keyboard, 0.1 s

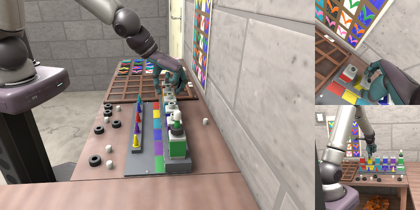R 27 282 633, 0 100 -1, 100 0 5, 42, tips 14 16 125, 24 73 126, 6 73 125, -10 42 57, -22 42 52. Base. Camera 370, -2 47 88, 100 4 0

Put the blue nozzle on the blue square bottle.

> a10 r11 z5 index 0 -2 1 middle 0 -2 0 ring 0 0 4 little 0 -1 2
